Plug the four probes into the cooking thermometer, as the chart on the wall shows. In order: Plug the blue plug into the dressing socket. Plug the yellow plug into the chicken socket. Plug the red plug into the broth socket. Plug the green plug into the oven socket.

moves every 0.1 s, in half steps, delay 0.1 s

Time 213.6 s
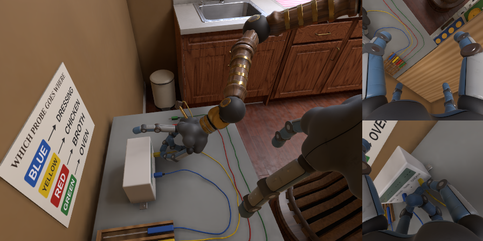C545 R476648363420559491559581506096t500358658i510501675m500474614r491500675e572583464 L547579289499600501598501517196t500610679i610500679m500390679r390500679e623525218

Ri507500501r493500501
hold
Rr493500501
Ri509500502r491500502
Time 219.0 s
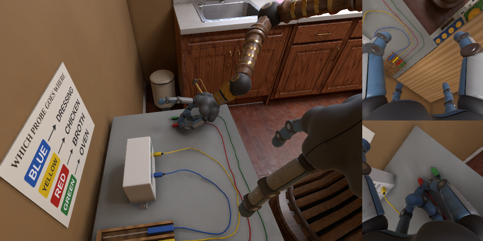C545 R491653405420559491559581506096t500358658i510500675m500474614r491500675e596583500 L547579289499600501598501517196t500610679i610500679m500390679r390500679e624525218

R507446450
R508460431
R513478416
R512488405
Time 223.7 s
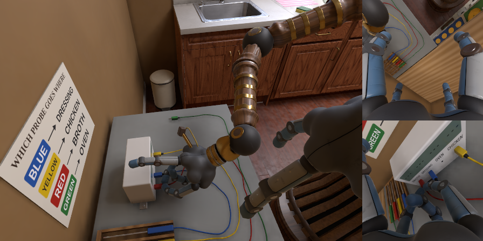C545 R479647332420559490559580507096t500358658i509505675m500474614r490504674e566585437 L547579289499600501598501517196t500610679i610500679m500390679r390500679e624525218

R487496502
R487500502
R486502504
R488502507
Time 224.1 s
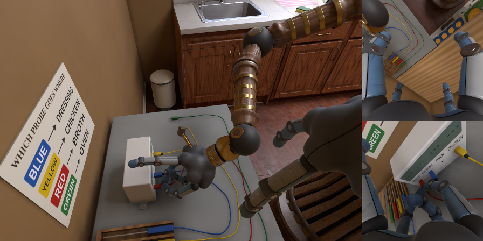C545 R479647332420560491559580507096t500358658i509505675m500474614r490505674e566585437 L547579289499600501598501517196t500610679i610500679m500390679r390500679e623525218

R490502505
R494502505
R499502502
R503502503
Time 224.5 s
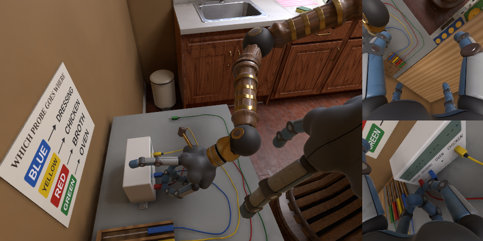C545 R479647332420559491559581507096t500358658i509504675m500474614r490503674e566585437 L547579289499600501598501517196t500610679i610500679m500390679r390500679e623525218

hold
R501498502
hold
hold
Ri507500501r493500501
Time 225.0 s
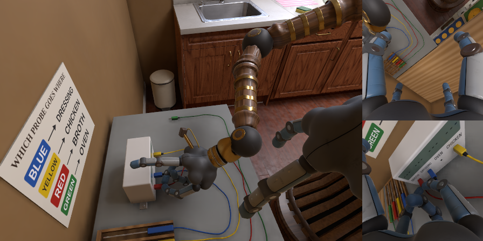C545 R479648332420559491559581507096t500358658i509501675m500474614r490500674e566586437 L547579289499600501598501517196t500610679i610500679m500390679r390500679e624525218

hold
Ri507500501
Ri509500503r491500503
Ri504500503r496500503
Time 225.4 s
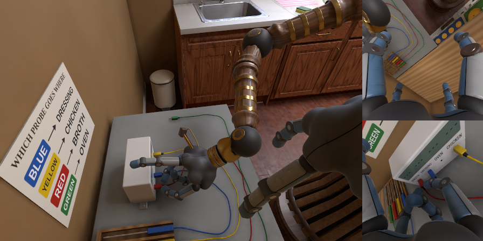C545 R479648332420559491558581507096t500358658i516501675m500474614r484500675e566586437 L547579289499600501598501517196t500610679i610500679m500390679r390500679e624525218

Ri501499503r499500503
Rr503500502
Rr502500501
hold
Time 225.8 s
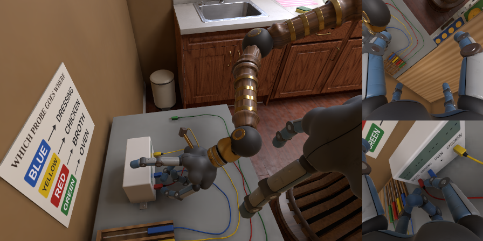C545 R479648332420559491558581507096t500358658i518500679m500474614r482500679e566586437 L547579289499600501598501517196t500610679i610500679m500390679r390500679e624525218

Ri499500500
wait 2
R524490505
R547484512
R556482528
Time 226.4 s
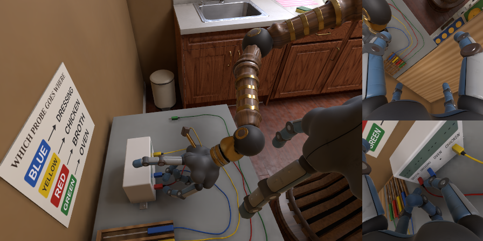C545 R483647332420559490558581507096t500358658i517500679m500474614r482500679e566586438 L547579289499600501598501517196t500610679i610500679m500390679r390500679e624525218

R555484546
R542490569
R525498589
R517502603
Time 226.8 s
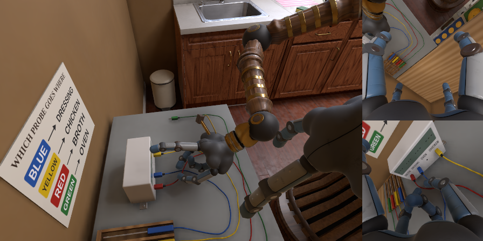C545 R493644344419558490558581507096t500358658i517500679m500474614r482500679e569587450 L547579289499600501598501517196t500610679i610500679m500390679r390500679e624525218

R514502607
R514502607
R513502608
R513500608
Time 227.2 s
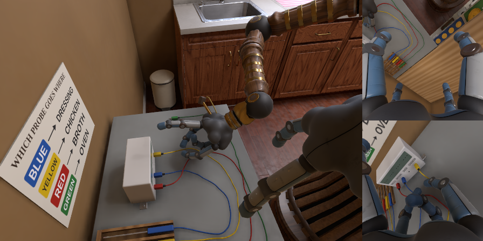C545 R496644366419558490558581507096t500358658i517500679m500474614r482500679e577587471 L547579289499600501598501517196t500610679i610500679m500390679r390500679e624525218

R514502607
R514502605501502498500
R512502606
R512502606
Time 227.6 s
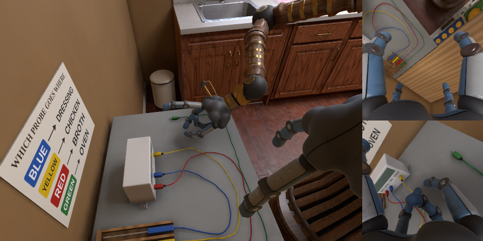C545 R498645390420559491558581507096t500358658i517500679m500474614r482500679e588583490 L547579289499600501598501517196t500610679i610500679m500390679r390500679e624525218

R510504603
R507512594
R505518581
R500518561
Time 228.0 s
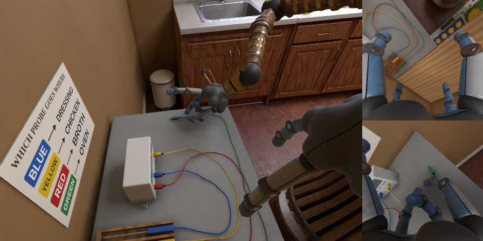C545 R500647411420559491558581506096t500358658i517500679m500474614r482500679e601578506 L547579289499600501598501517196t500610679i610500679m500390679r390500679e624525218

R498516541
R497510522
R502502509
hold
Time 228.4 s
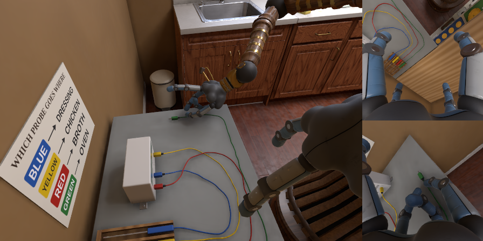C545 R499650419420559491559581507096t500358658i517500679m500474614r482500679e607577511 L547579289499600501598501517196t500610679i610500679m500390679r390500679e624525218

R502498499
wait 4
R503498497
hold
hold
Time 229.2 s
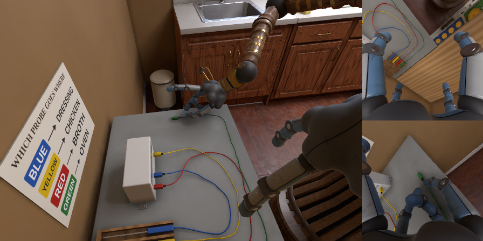C545 R499650419420559491559581506096t500358658i517500679m500474614r482500679e607577511 L547579289499600501598501517196t500610679i610500679m500390679r390500679e624525218

hold
R489502497
R474508496
R468512496
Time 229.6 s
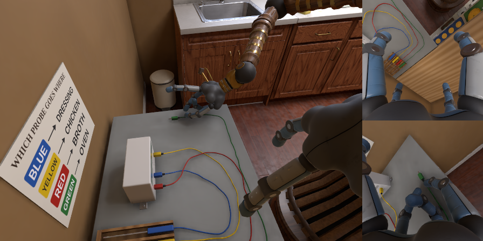C545 R497651419420559491559581506096t500358658i517500679m500474614r482500679e606577511 L547579289499600501598501517196t500610679i610500679m500390679r390500679e624525218

R470516497
R478516497
R486514498
R492508500
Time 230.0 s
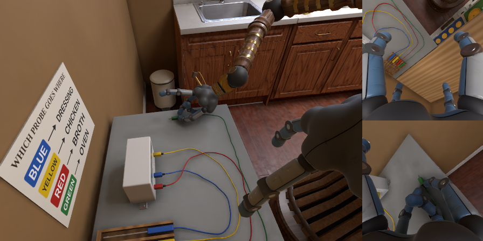C545 R491655418420559491559581506096t500358658i517500679m500474614r482500679e603579507 L547579289499600501598501517196t500610679i610500679m500390679r390500679e624525218

R496504499
hold
hold
hold
Ri485500492r515500492
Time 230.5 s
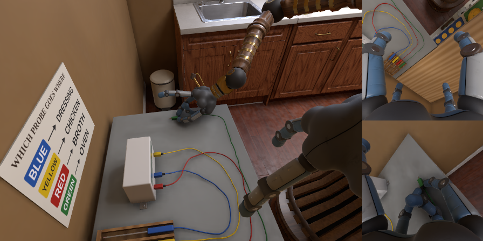C545 R490656418420559491559581506096t500358658i517500679m500474614r482500679e602580506 L547579289499600501598501517196t500610679i610500679m500390679r390500679e624525218

hold
Ri486500491r515500491
Ri486500491r514500491
hold
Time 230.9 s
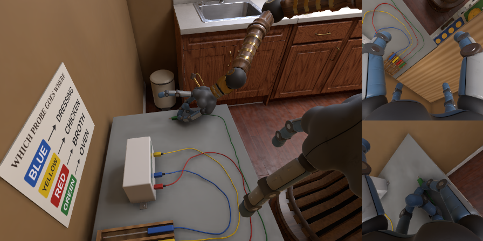C545 R490656418420559491559581506096t500358658i509500675m500474614r490500675e602580506 L547579289499600501598501517196t500610679i610500679m500390679r390500679e624525218

hold
hold
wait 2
R503476490
R504454478
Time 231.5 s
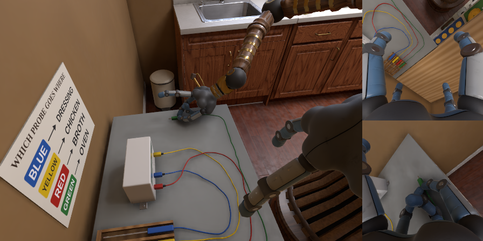C545 R490656418420559491559581506096t500358658i509500675m500474614r490500675e602580506 L547579289499600501598501517196t500610679i610500679m500390679r390500679e624525218

R507442462
R507444448
R509460430
R512480414
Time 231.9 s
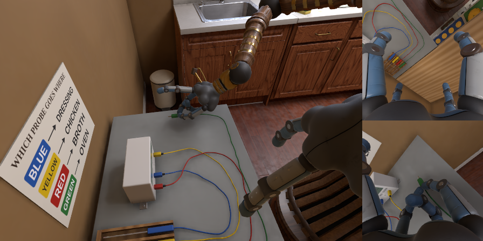C545 R491644409420559491559581506096t500358658i509500675m500474614r490500675e597574504 L547579289499600501598501517196t500610679i610500679m500390679r390500679e624525218

R513492402e451530435
R512496397
R513498395499500502500
R515498396
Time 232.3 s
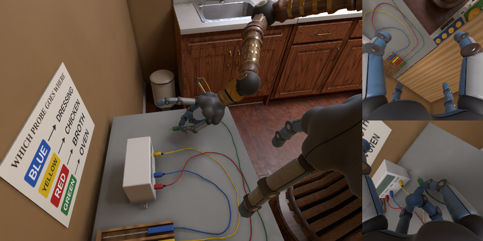C545 R493643387420559491559581506096t500358658i509500675m500474614r490500675e587579491 L547579289499600501598501517196t500610679i610500679m500390679r390500679e624525218

R515498394
R512496397
R506502406
R495506419
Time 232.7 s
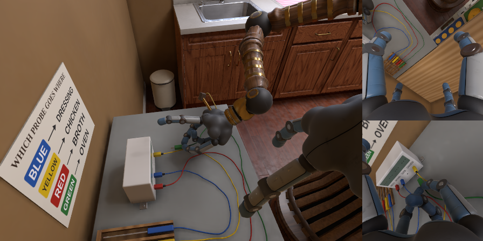C545 R496643364420559491559581506096t500358658i509500675m500474614r490500675e577583473 L547579289499600501598501517196t500610679i610500679m500390679r390500679e624525218

R478514447
R462518474
R457516491
R463510497
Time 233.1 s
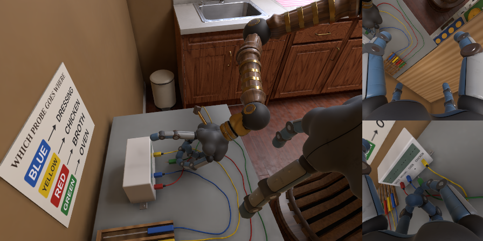C545 R489647354420559491559581506096t500358658i509500675m500474614r490500675e572586460 L547579289499600501598501517196t500610679i610500679m500390679r390500679e624525218

R477502501
R491498502
hold
hold
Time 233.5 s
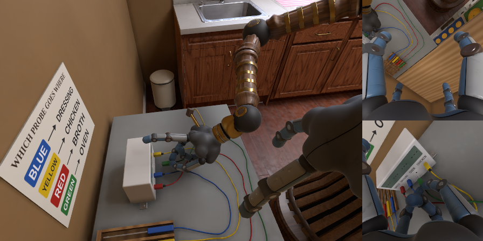C545 R485648353420559491558581506096t500358658i509500675m500474614r490500675e571585458 L547579289499600501598501517196t500610679i610500679m500390679r390500679e624525218

hold
hold
R501500502
hold
R501498502
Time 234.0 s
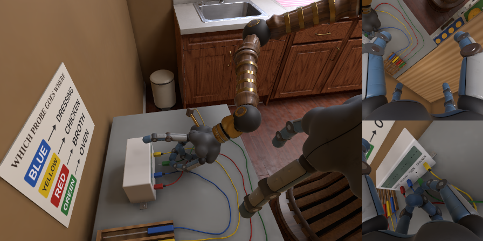C545 R485648354420559491558581506096t500358658i509500675m500474614r490500675e571585458 L547579289499600501598501517196t500610679i610500679m500390679r390500679e624525218

hold
hold
hold
R492498500
R482498499
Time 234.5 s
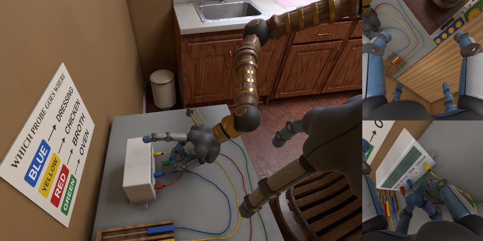C545 R485648354420559491558581506096t500358658i509500675m500474614r490500675e571585458 L547579289499600501598501517196t500610679i610500679m500390679r390500679e624525218

R482498499
R487498502
R489496501
R487496500
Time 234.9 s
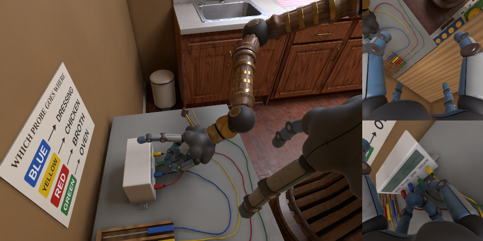C545 R480648353420559491558581506096t500358658i509500675m500474614r491500675e570585457 L547579289499600501598501517196t500610679i610500679m500390679r390500679e624525218

R487496502
R483496501
R483496501
R482496503
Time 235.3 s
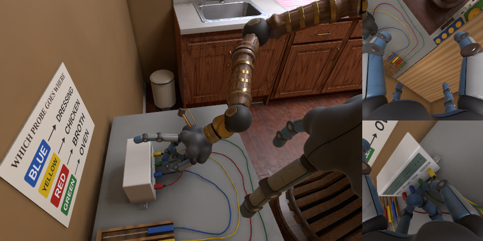C545 R478647353420559491559581506096t500358658i509502675m500474614r491503675e569584456 L547579289499600501598501517196t500610679i610500679m500390679r390500679e624525218

R482498503i486497491
R482498503r514496491
R484500506i486495491r514495491
R485498508
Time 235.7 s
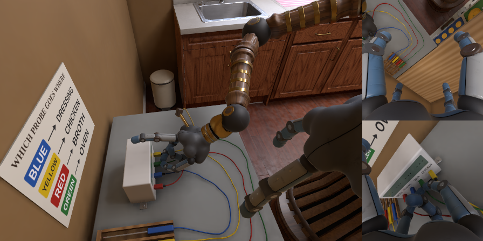C545 R477647353420559491559581507096t500358658i509504675m500474614r490504675e569583455 L547579289499600501598501517196t500610679i610500679m500390679r390500679e624525218

R486496506
R486494504
R487496502
R487500500
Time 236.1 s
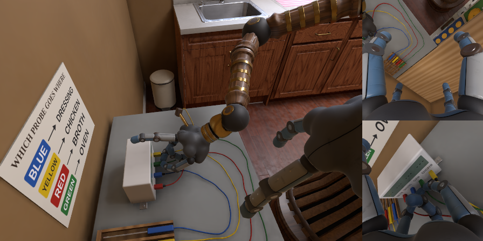C545 R476647353420559491559580506096t500358658i509505675m500474614r490505675e569583455 L547579289499600501598501517196t500610679i610500679m500390679r390500679e624525218

R487502502
R488502505
R492502506
R496502505
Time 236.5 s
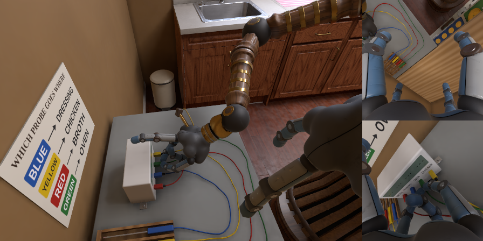C545 R477647353420559491559581506096t500358658i509504675m500474614r490504675e569583455 L547579289499600501598501517196t500610679i610500679m500390679r390500679e623525218

R499502502
R504500501
hold
R501498502
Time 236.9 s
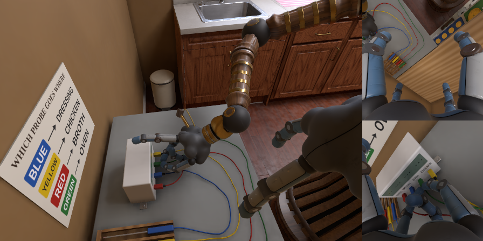C545 R477648353420559491559581506096t500358658i509501675m500474614r490501675e569584455 L547579289499600501598501517196t500610679i610500679m500390679r390500679e623525218

hold
hold
Ri507500501r493500501
hold
Ri507500501
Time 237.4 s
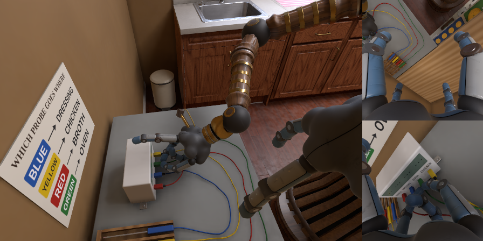C545 R477648353420559491558581506096t500358658i510500674m500474614r489501674e569584455 L547579289499600501598501517196t500610679i610500679m500390679r390500679e624525218

Ri509500503r491500503
Ri504500503r496500503
Ri501500503r499499503
hold
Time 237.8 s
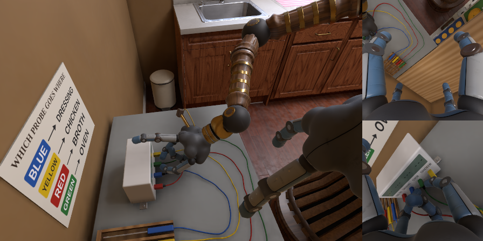C545 R477648353420559491558581506096t500358658i519500678m500474614r480501678e569584455 L547579289499600501598501517196t500610679i610500679m500390679r390500679e624525218

hold
hold
R524492503r501500500
R548482506
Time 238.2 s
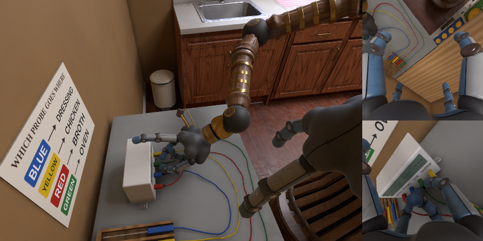C545 R477648353420559491558581506096t500358658i518500679m500474614r482500679e569584455 L547579289499600501598501517196t500610679i610500679m500390679r390500679e624525218

R566468510
R576456511
R581444510502500501500
R574434510501500502500
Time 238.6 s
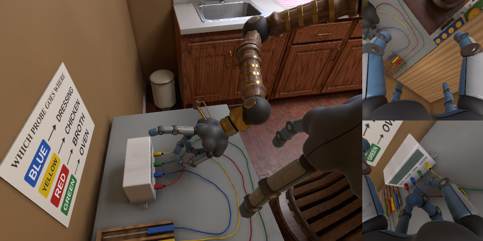C545 R492640355419558490558581506096t500358658i518500679m500474614r483500679e571584462 L547579289499600501598501517196t500610679i610500679m500390679r390500679e624525218

R566434510
R558440507
R548450506
R536462505
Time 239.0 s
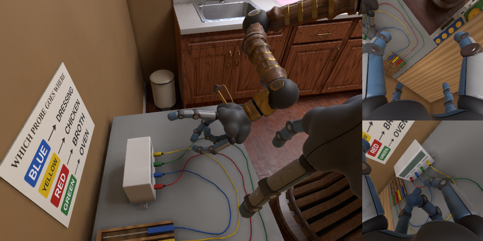C545 R506626356419557490557582507096t500358658i518500679m500474614r483500679e572580467 L547579289499600501598501517196t500610679i610500679m500390679r390500679e624525218

R520480504
R506492502
hold
R502498501499500502500
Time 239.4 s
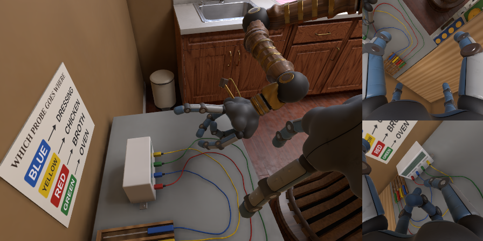C545 R509623357419558491557582507096t500358658i518500679m500474614r483500679e571578468 L547579289499600501598501517196t500610679i610500679m500390679r390500679e624525218

hold
hold
hold
hold
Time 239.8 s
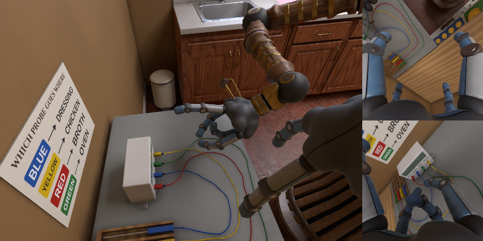C545 R509623357418557490556582506096t500358658i518500679m500474614r483500679e572578468 L547579289499600501598501517196t500610679i610500679m500390679r390500679e624525218

hold
hold
hold
hold
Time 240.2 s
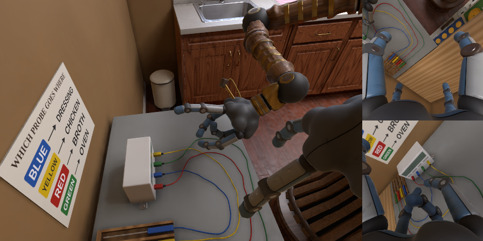C545 R509623357418557490556582506096t500358658i518500679m500474614r483500679e572578468 L547579289499600501598501517196t500610679i610500679m500390679r390500679e624525218

hold
hold
hold
hold
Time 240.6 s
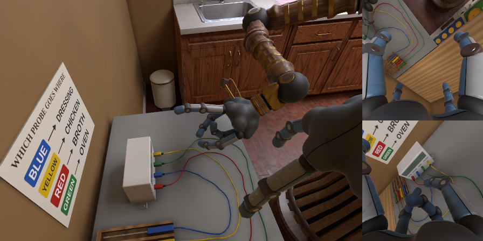C545 R509623357418557490556582506096t500358658i518500679m500474614r483500679e572578468 L547579289499600501598501517196t500610679i610500679m500390679r390500679e624525218

done
